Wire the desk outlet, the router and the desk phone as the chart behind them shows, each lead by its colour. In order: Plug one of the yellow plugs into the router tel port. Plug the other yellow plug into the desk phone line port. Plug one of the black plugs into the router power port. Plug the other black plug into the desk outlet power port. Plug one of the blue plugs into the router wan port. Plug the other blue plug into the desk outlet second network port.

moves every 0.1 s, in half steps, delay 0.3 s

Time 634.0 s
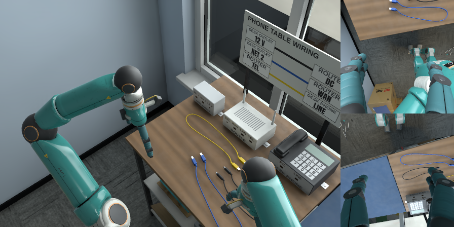C549 R539724347500600499458500591126t500425646i512574647m488574647e550680275 L464706409500600500542500409126t500575645i512426647m488426647e397679397

hold
B505501504
B517502515
B532504529
B545506541
B552508547
B553508549
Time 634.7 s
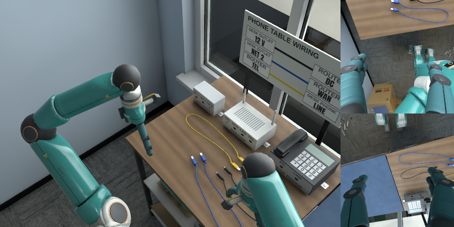C549 R542724357500600500452500588126t500425646i512574647m488574647e556680284 L464706414500600500548500412126t500575645i512426647m488426647e398679399

B549507545
B539506536
B525504523
hold
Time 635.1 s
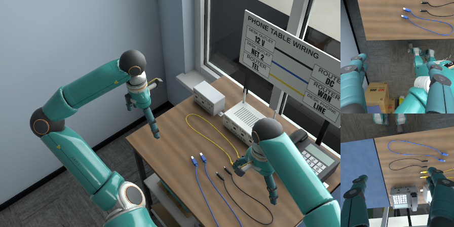C549 R550725382500600499442501581126t500425646i512574647m488574647e574680313 L466706428500600500558500419126t500575645i512426647m488426647e402679404

hold
hold
hold
hold
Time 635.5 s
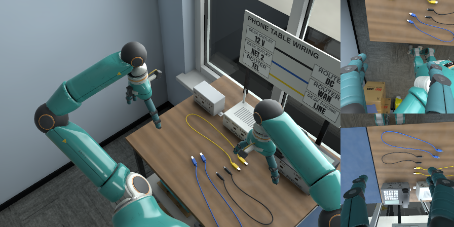C549 R551724389500600499438501579126t500425646i512574647m488574647e579680322 L465706433500600500562500421126t500575645i512426647m488426647e403679406

hold
hold
hold
E490500
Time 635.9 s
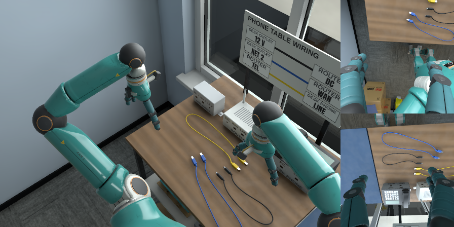C549 R551725389500600499438501579126t500425646i512574647m488574647e578680321 L465706432500600500562500421126t500575645i512426647m488426647e402679406

E465499
E432499
E401498
E384498
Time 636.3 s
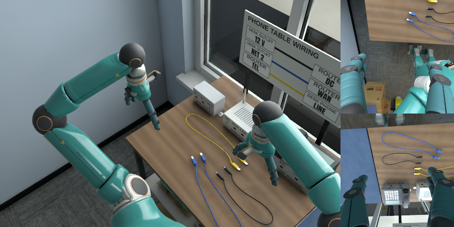C549 R551724389500600499438500579126t500425646i512574647m488574647e578680321 L465706432500600500562500421126t500575645i512426647m488426647e402679406

E384498
E403499
E436499
hold
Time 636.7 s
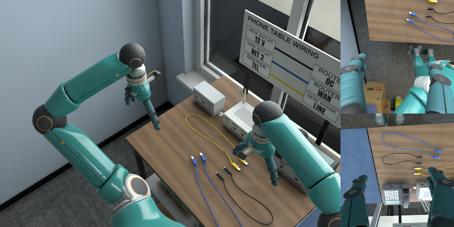C549 R551724389500600499438500579126t500425646i512574647m488574647e578680321 L465706432500600500562500421126t500575645i512426647m488426647e402679406

hold
hold
hold
hold
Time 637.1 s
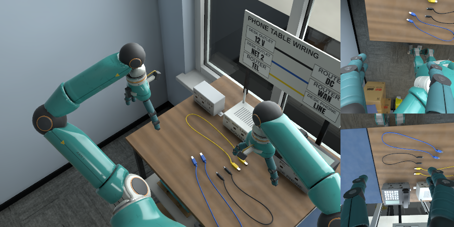C549 R551724389500600499438500579126t500425646i512574647m488574647e578680321 L465706432500600500562500421126t500575645i512426647m488426647e402679406

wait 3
L502504505497496498500
L504510514494492494500e499512518
L506514522490486492500e498522529
L511520529489482491500e500528537
L516526534485478490500e503534543
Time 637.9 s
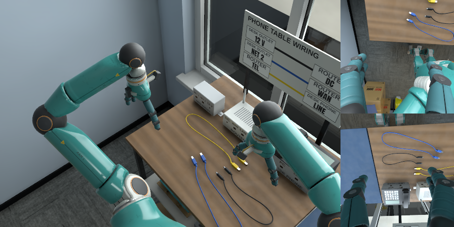C549 R551724389500600499438500579126t500425646i512574647m488574647e578680321 L465707433501600498563498423126t500575645i512426647m488426647e402680407

L523534538481474489500e509540551
L530540542477470492500e514544558
L538548542475468495500e522548563
L550554542473468499500e532550566
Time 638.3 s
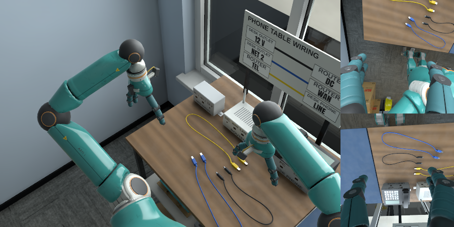C549 R551724389500600499438500579126t500425646i512574647m488574647e578680321 L469713440510599487575484436126t500575645i512426647m488426647e403688416

L561560538471466502500e544552568
L573564534471466507500e554552567
L582568525473466512500
L591568517474466518500e577544559
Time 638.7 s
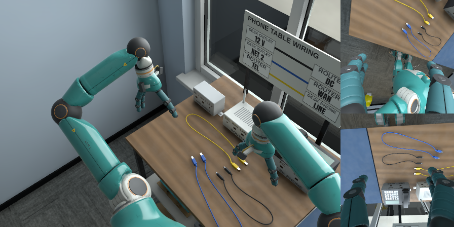C549 R551724389500600500438500579126t500425646i512574647m488574647e578680321 L478723447516595472586473457126t500575645i512426647m488426647e410698431

L597568506477468524500e587536553
L603566496482470529500e597528545
L605564485487470532500e606518536
L602560477494472536500e605512524
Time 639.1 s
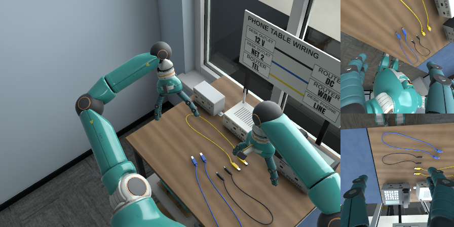C549 R551724389500600499438501579126t500425646i512574647m488574647e578680321 L497737452515589457596477486126t500575645i512426647m488426647e427708444

L596552471500474537500e609502515
L592548471507474536500e607496505
L584542469514476533500e600492496
L575536468517478530500e594484488
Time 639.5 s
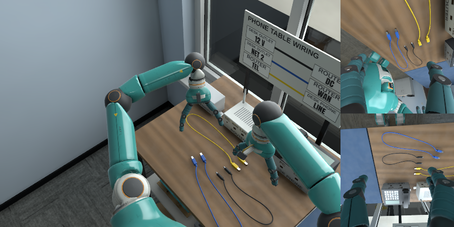C549 R551724389500600499438501579126t500425646i512574647m488574647e578680321 L521752447499588453599506511126t500575645i512426647m488426647e451711450

L566530472521478528500e588482482
L559522476523478524500e581482478
L548518479524480523500e569478474
L541512484524484518500e558476473
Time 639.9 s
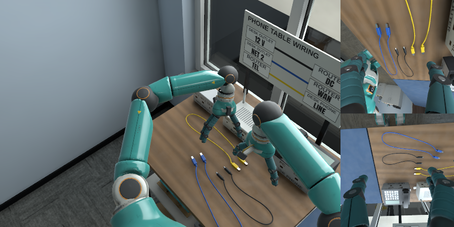C549 R551724389500600499438501579126t500425646i512574647m488574647e578680321 L536759441487591461593525527126t500575645i512426647m488426647e472708448

L535510487523486513500e548482476
L526506490518488508500e538484480
L519502495513492505500e527488485
L511500497509496505500e516490488
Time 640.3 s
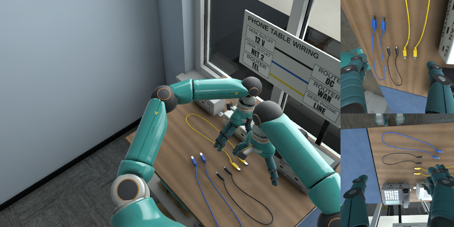C549 R551724389500600499438501579126t500425646i512574647m488574647e578680321 L547763437476594477583532546126t500575645i512426647m488426647e486704442

L505502498505498503500e513496493
hold
hold
hold
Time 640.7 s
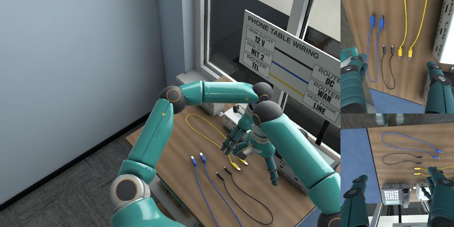C549 R551724389500600499438501579126t500425646i512574647m488574647e578680321 L549764436474595483579531552126t500575645i512426647m488426647e490702440

hold
L498502499t500492500i500508500m500508500
L498506499t500488500i500512500m500512500
L498512499t500489500i500511500m500511500
L498518499500498500500t500491500i500511500m500511500
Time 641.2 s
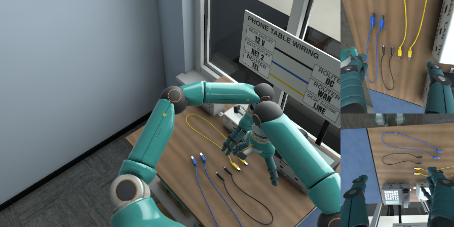C549 R551724389500600499438500579126t500425646i512574647m488574647e578680321 L549764436474595483579531552123t500571646i512431647m488431647e490702440

L497520498t500493500i500511500m500511500
L497520498t500494500i500511500m500511500
L497520498t500494500i500511500m500511500
L497520498t500494500i500511500m500511500
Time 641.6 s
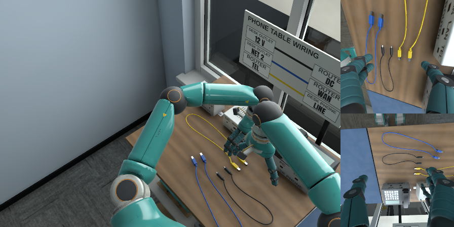C549 R551724389500600499438500579126t500425646i512574647m488574647e578680321 L549768436474595483579531553097t500559646i512445647m488445647e489703441

L497520498500498500500t500493500i500511500m500511500
L497522498t500492500i500511500m500511500
L497522498t500491500i500512500m500512500
L498520499t500491500i500512500m500512500
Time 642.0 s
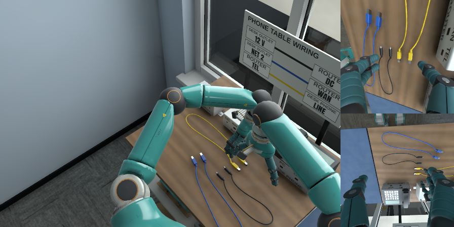C549 R551724389500600499438500579126t500425646i512574647m488574647e578680321 L548772435474595483578531554077t500552646i512458647m488458647e489705441

L498520499500498500500t500491500i500512500m500512500
L497520498t500491500i500512500m500512500
L497520498t500489500i500506500m500506500
L497520498t500488500i500506500m500506500
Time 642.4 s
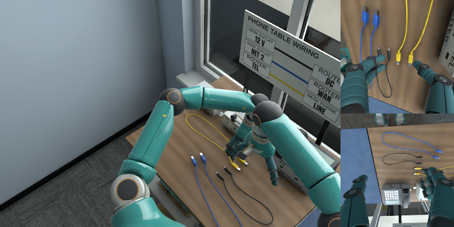C549 R551724389500600499438500579126t500425646i512574647m488574647e578680321 L548777435474595482578531554052t500541646i512471647m488471647e489707442

L497520498t500487500
L497518498t500496499i500505499m500505499
L498514499500498500500t500486495i500512496m500512496
L497508501t500495499i500502499m500502499
